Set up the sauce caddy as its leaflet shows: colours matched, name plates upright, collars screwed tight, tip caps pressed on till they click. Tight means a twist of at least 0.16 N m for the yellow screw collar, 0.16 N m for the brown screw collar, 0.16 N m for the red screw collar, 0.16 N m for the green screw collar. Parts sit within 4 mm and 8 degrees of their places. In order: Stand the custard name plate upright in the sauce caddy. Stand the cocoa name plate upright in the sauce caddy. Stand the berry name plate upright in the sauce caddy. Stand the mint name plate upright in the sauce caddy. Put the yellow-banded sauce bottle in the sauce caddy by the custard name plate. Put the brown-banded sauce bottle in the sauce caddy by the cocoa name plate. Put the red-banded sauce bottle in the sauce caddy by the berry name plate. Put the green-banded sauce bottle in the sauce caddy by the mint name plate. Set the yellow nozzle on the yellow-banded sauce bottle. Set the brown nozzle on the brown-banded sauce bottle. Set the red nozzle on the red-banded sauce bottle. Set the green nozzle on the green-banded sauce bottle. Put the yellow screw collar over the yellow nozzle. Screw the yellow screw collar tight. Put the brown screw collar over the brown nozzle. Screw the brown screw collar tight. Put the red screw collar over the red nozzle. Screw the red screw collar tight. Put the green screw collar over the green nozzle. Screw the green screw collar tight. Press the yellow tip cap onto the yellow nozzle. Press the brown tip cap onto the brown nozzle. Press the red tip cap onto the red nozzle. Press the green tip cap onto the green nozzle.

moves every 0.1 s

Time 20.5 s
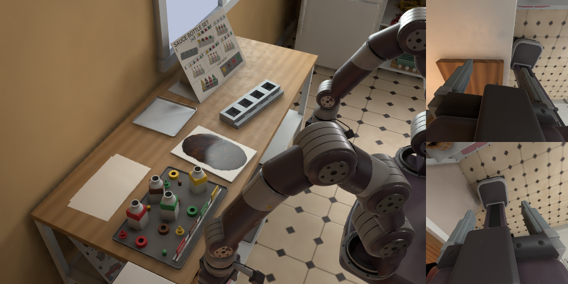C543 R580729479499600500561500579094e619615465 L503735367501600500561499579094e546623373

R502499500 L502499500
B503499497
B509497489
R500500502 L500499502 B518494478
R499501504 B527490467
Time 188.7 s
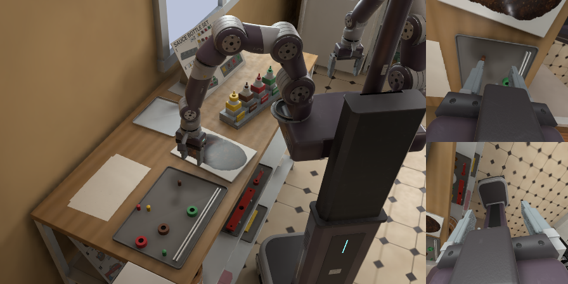C543 R629729591500600501599500511094e645615554 L482763502502600500591498458052e511641508

L479516446499472501500
L479517446499472501500
L479517446498473501500
L479517446498473501500
L479518447499472501500
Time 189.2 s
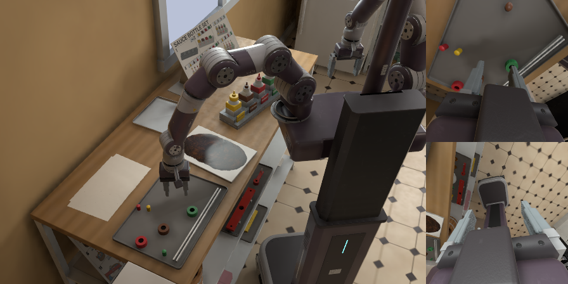C543 R629729591500600501599500511094e645615554 L469773473502600501600498509052e504655490

L479518448499472501500
L479518449498473501500
L484517458498478501500
L490514473499486501500
L495509486499492501500
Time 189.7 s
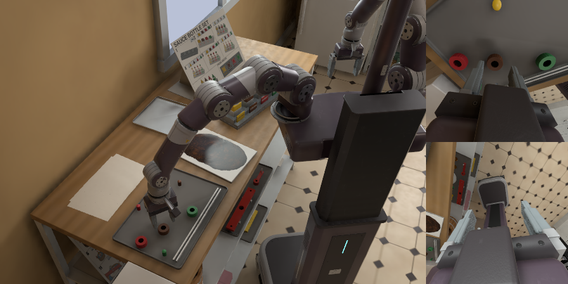C543 R629728591500600501599500511094e645615554 L459782452502600501589498546052e500673477

L499504495
hold
hold
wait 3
L501499501
hold
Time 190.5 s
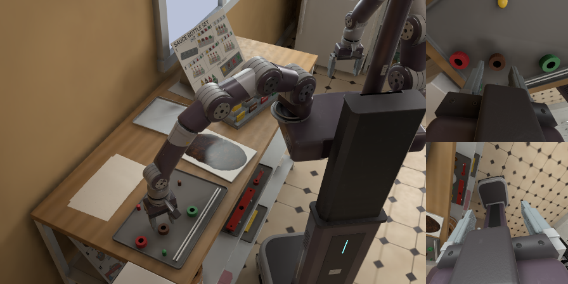C543 R629728591500600501599500511094e645615554 L459783452501600500588499547052e500675476

hold
L501506501
L501514502
L500517501
L500515501
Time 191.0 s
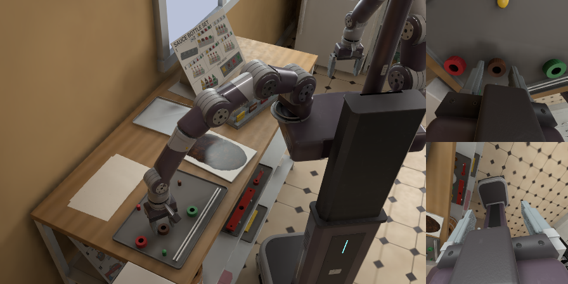C543 R629728591500600501599500511094e645615554 L459789452502600500588499547052e500679476

L501509501
L501503500500500500460
L501499500500500500460
L501499501500500500463
hold
